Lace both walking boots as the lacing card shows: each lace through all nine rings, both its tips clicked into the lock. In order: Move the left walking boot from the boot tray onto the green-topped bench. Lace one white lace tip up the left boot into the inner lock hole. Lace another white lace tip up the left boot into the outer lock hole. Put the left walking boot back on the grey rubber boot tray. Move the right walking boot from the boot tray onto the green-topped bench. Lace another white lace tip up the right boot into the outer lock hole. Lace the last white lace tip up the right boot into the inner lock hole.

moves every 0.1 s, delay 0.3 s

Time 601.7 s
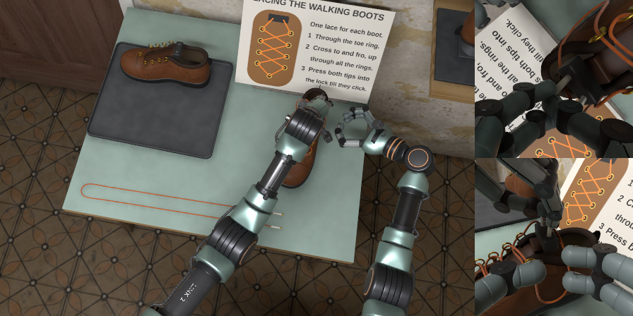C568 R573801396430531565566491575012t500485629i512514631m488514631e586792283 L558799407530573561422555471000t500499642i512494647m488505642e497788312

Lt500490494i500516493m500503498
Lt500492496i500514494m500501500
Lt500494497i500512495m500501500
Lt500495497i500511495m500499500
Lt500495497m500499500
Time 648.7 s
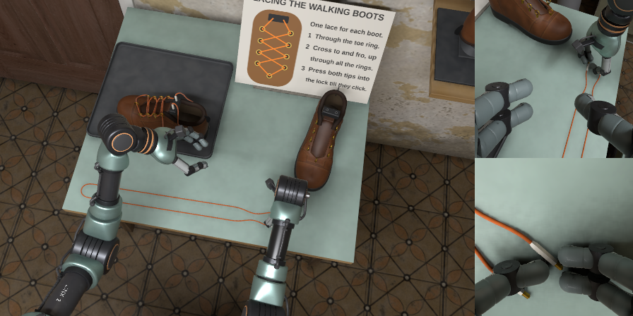C568 R534845342500600500581500559005t500489629i512510631m488510631e513799266 L480784367573568505510496401036t500527646i512474647m488474647e414799311

R500496499t500504500
R500492499t500500499i500499499m500500499
R501491499t500501498i500497498m500499499
R500493499t500502497i500496497m500498498
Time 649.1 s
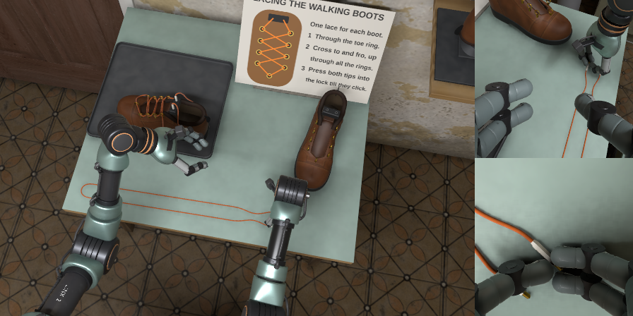C568 R534845342500600500581500559000t500491630i512506631m488505630e513799266 L480784367573568505510496401036t500527646i512474647m488474647e414799311

R500495499
R500497499t500503498m500498499
Rt500502499i500497499m500499500
hold
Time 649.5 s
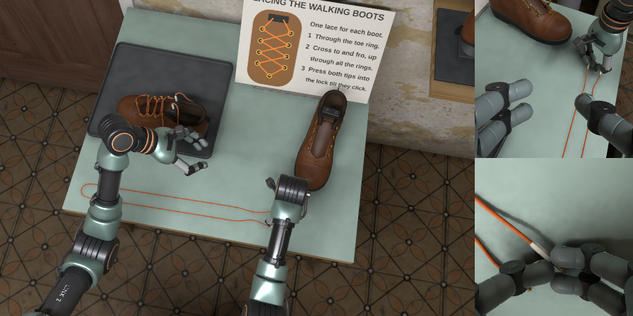C568 R534842342500600500581500559000t500492629i512505630m488504629e513798267 L480784367573568504510496401036t500527646i512474647m488474647e414799311

R500498498 L500499499501501500500
R500493498502499500500 L502499498504504501500
R500486499505500502500 L505499498509507501500
R499478500511502505500 L509498497517514502500
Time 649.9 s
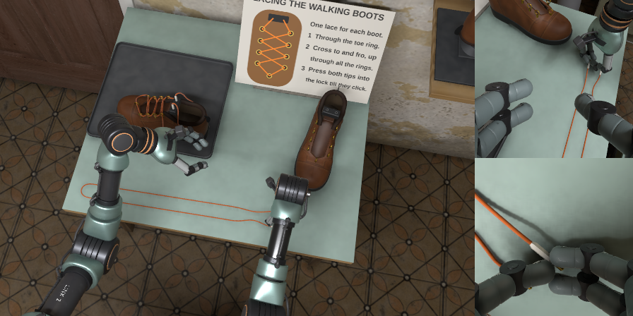C568 R534842342500600500581500559000t500492629i512505630m488503629e513798267 L480784367573568505510496401036t500527646i512474647m488474647e414799311

R497474501515504508500 L512498496523519503500
R490471505516509512500 L515498495527523504500
R483472509514515515500 L515498495528524505500
R477471512512519518500 L515498495529525505500
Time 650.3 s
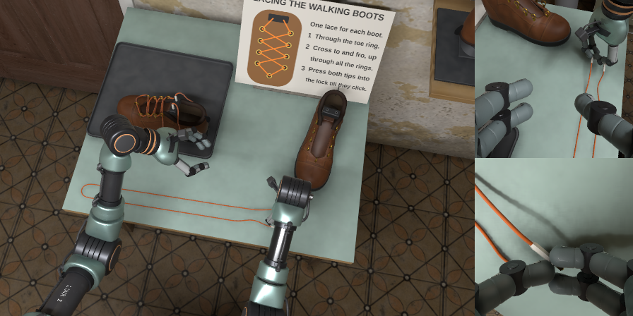C568 R533836343496599511582497558000t500492629i512505630m488503629e513803263 L482784366573568506495513401036t500527646i512474647m488474647e418799310

R474470512510520521500 L515499495529525505500
R473468510507519522500 L515502494524521505500
R473466508506519523500 L517505493520517504500
R474466506504517523500 L518511493512510503500
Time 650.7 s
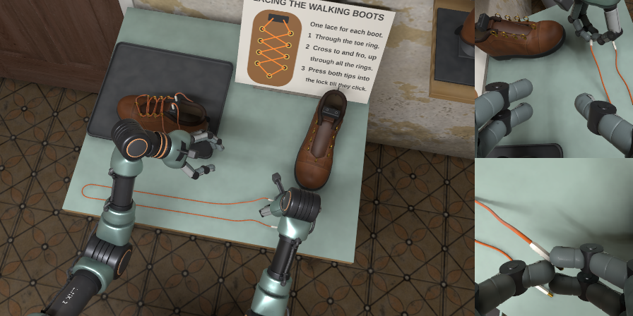C568 R526824348481592534592505538000t500492629i512505630m488503629e512805261 L489783364572569508462549421036t500527646i512474647m488474647e424799308

R477469503503514522500 L519516493506505501500
R483475502502510517500 L518518493
R489484500501507511500 L517516494500500500500
R495492500501503505500 L514514496
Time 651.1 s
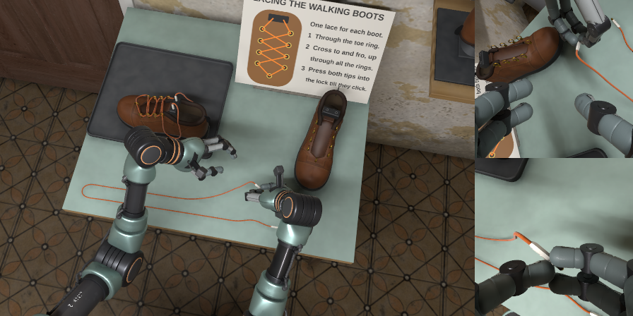C568 R515810352464580548593533516000t500492629i512505630m488503629e511805261 L495787362571569510446563445036t500527646i512474647m488474647e431801302

L512512497
L511511497
L510509497
L507506497
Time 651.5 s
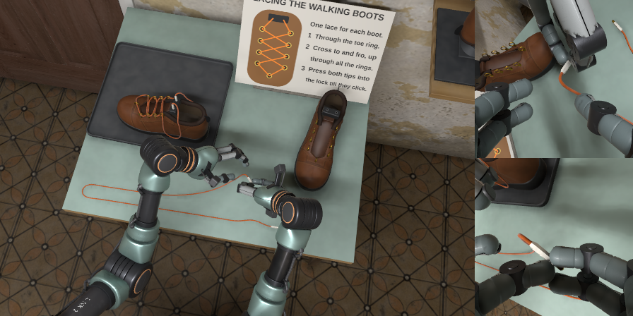C568 R511804353458573554589545509000t500492629i512505630m488503629e511806260 L502793360571569510446564445036t500527646i512474647m488474647e434803298

L504504498
hold
L500500499
hold
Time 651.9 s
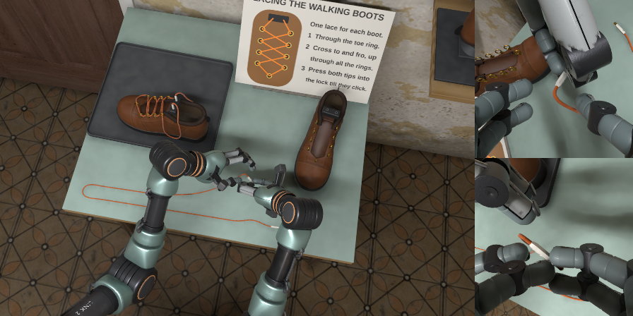C568 R511804353458573554589545509000t500492629i512505630m488503629e511806260 L506798359571569510446564445036t500527646i512474647m488474647e436804295

hold
L500498499501501501500t500491500i500508500m500508500
L500498499502501501500t500498500i500501500m500501500
L501498499503502500500t500495498i500504499m500504499
L501498498503502500500t500495500i500505500m500505500
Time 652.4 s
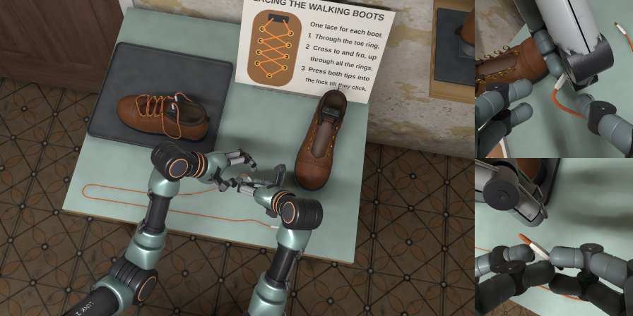C568 R511804353458573554589545509000t500492629i512505630m488503629e511806260 L506798359571569510446564445036t500527646i512474647m488474647e437804295

L501498498503502500500t500496500i500505500m500505500
Lt500497501
Lt500496500i500505500m500505500
Lt500495500
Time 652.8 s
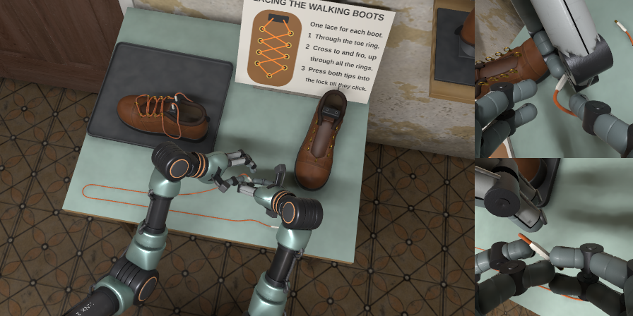C568 R511804353458573554589545509000t500492629i512505630m488503629e511806260 L507798359571569511444565449022t500519645i512480646m488480646e437804294

Lt500495500i500505500m500505500
Lt500495500i500505500m500505500
Lt500495500i500505500m500505500
Lt500495500i500505500m500505500
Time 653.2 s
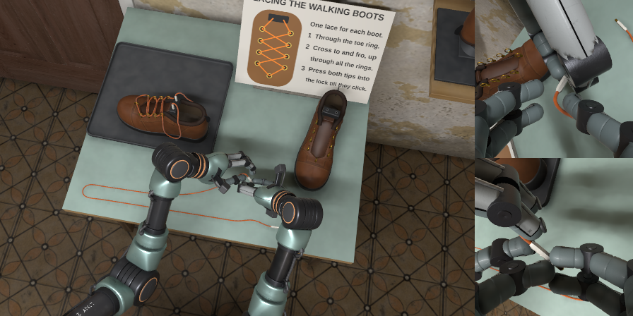C568 R511804353458573554589545509000t500492629i512505630m488503629e511806260 L507798359571569511444566450014t500516645i512484647m488485647e437804294

Lt500495500i500505500m500505500
Rt500501500 Lt500495500i500505500m500505500
Ri500499500 Lt500495500i500505500m500505500
Rt500499500i500501500m500501500 Lt500495500i500505500m500505500
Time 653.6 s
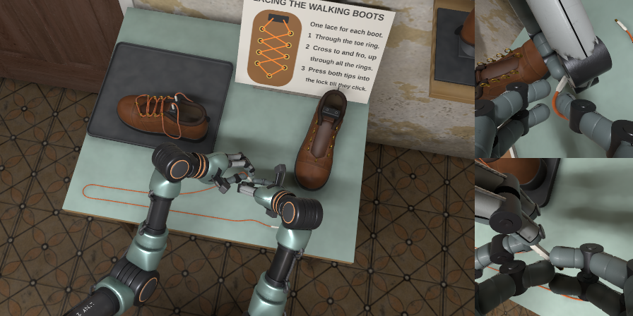C568 R511804353458573554589545509000t500492629i512505630m488503629e511806260 L507798359571569511444566450001t500509645i512490647m488491647e437804294

Rt500498500i500502500m500502500 Lt500495500i500507500m500506500
Rt500496500i500504500m500504500 Lt500497499i500503499m500502499
Rt500495500i500505500m500505500 Lt500492497i500507497m500506498
Rt500497500i500505500m500507501 Li500507497
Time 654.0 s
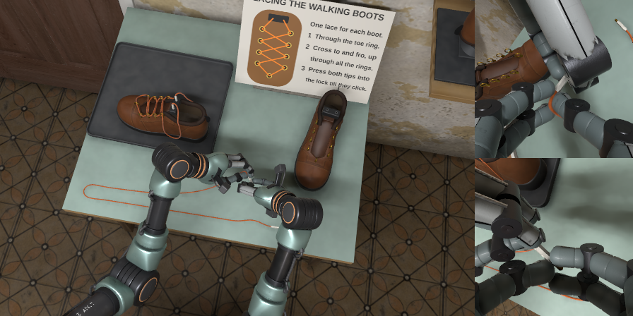C568 R511804353458573554589545509000t500491629i512506631m488503629e511806260 L507798359571569511444566450000t500506647i512493648m488495647e437804294

hold
Rm500504501
Ri500501500
hold
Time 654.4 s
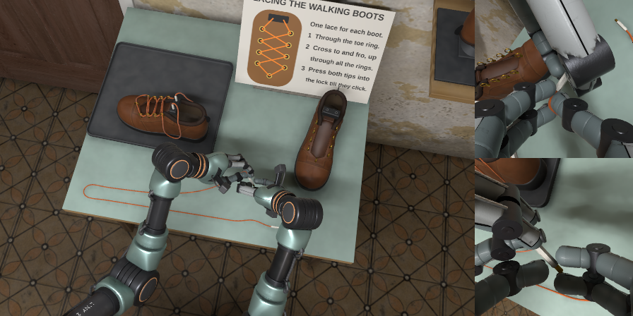C568 R511804353458573554589545509006t500487629i512511631m488509630e511806260 L507798359571569511444566450000t500505647i512494648m488496648e437804294

R501499497 L499499499499499500500
R504499494 L499498500498498500500
R510497490 L499497501495493500500
R515494487499502501500 L499495503491488500500
R520490488497508502500 L498493504486482499500
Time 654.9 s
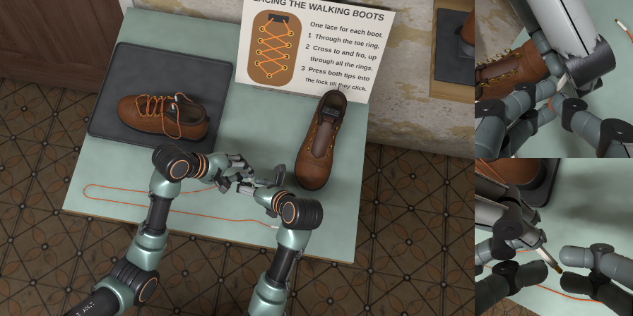C568 R511804353458573554589545509008t500487629i512512631m488512630e511806260 L507798359571569511444565449000t500505647i512494648m488496648e437804294

R522487493494515503500 L497492506483478499500
R522485503489525504500 L497492506482476499500
R521484512486534506500 L497492507482476499500
R519482516486540507500 L496492507481476499500
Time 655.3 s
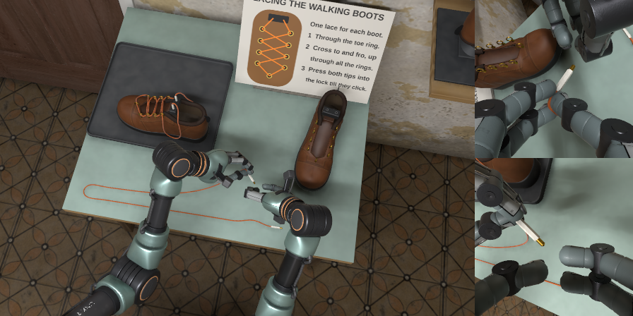C568 R517803349459573554589546504008t500487629i512512631m488512630e515807258 L506796360569571513453558434000t500505647i512494648m488496648e438802295

R518481515488541507500 L496492507481476499500
R517480512491541506500 L496491507481475499500
R515481509493536505500 L497492506482476499500
R511485506496528504500 L497492506482475499500
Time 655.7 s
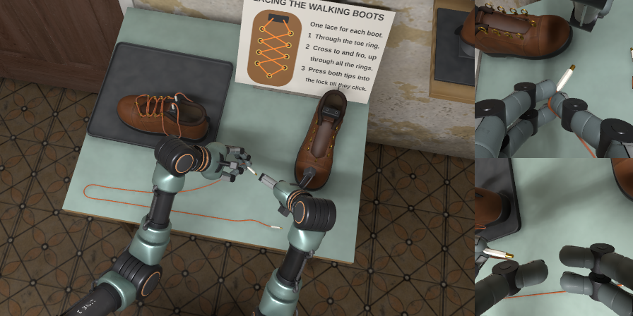C568 R528796353480581555572551452008t500487629i512512631m488512630e516799266 L505793364563576517484533407000t500505647i512494648m488496648e440797299

R507490503498517502500 L497492507482476499500
R503495500499508501500 L497492506481476498500
L497491506481476498500
L497492506482477499500
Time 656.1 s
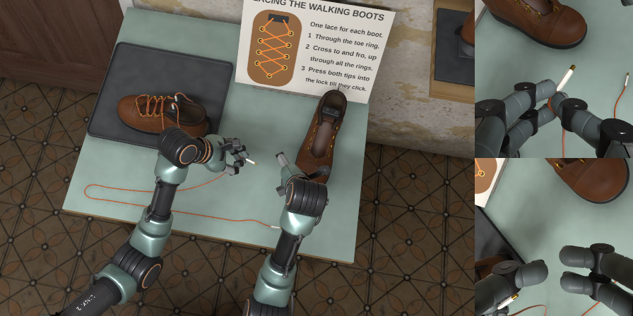C568 R533790356498585553541549423008t500487629i512512631m488512630e514793270 L504791367558580517514511402000t500505647i512494648m488496648e441793301

L497492506484479499500
L498494504488484499500
L498496503492489499500
L499497501496494500500
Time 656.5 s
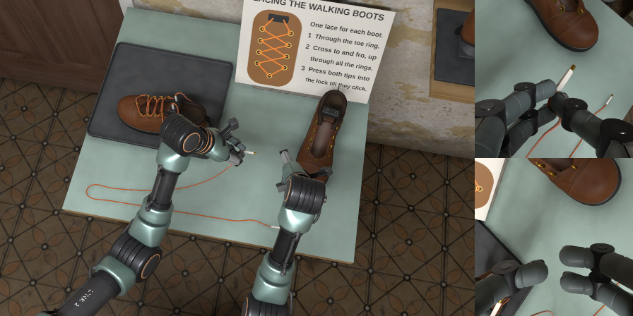C568 R534789356501585552534549420008t500487629i512512631m488512630e514792270 L503788370552584514550483415000t500505647i512494648m488496648e441785307

hold
R500499499
hold
hold
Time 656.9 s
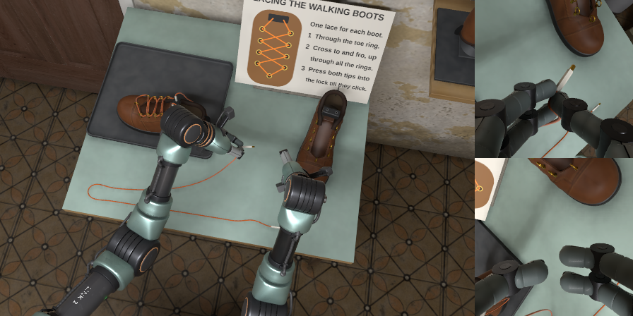C568 R534789356501585552535549420008t500487629i512512631m488512630e514792270 L502787372551585512561474425000t500505647i512494648m488496648e440783308

B500499500
B503493501
B509481504
B515466507
B520454509
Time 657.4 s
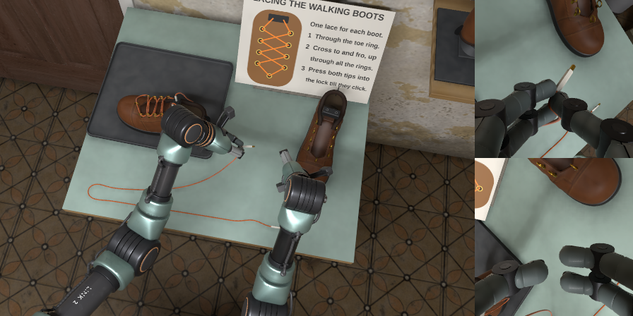C568 R535788356501585552535549420008t500487629i512512631m488512630e515792270 L503786372551585512561474425000t500505647i512494648m488496648e441783308

B524447510
B526444510
B525446510
B521452510
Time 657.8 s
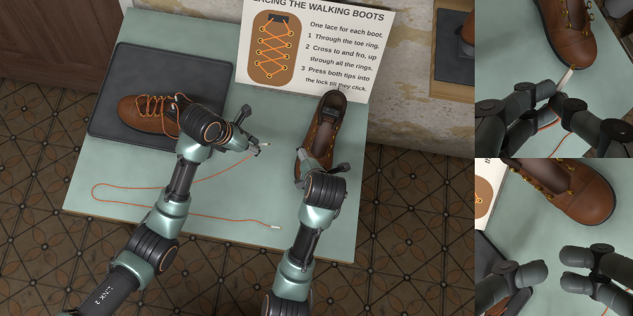C568 R548789358500585552536549421008t500487629i512512631m488512630e526792271 L516787373551585513563474426000t500505647i512494648m488496648e452783308

B517461508
B512473505
B506487502
hold
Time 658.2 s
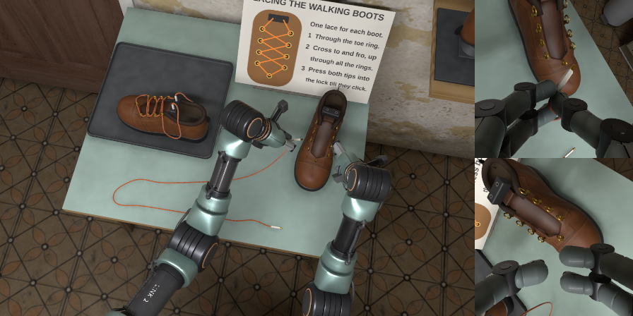C568 R568789362498585552538549422008t500487629i512512631m488512630e549792274 L535787375550586515565475428000t500505647i512494648m488496648e474783309

hold
hold
hold
hold
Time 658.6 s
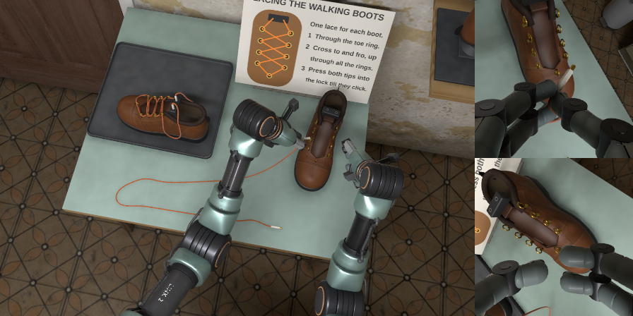C568 R572789363497585552539549422008t500487629i512512631m488512630e556792275 L539786376550585515565474429000t500505647i512494648m488496648e481783309

hold
hold
hold
hold
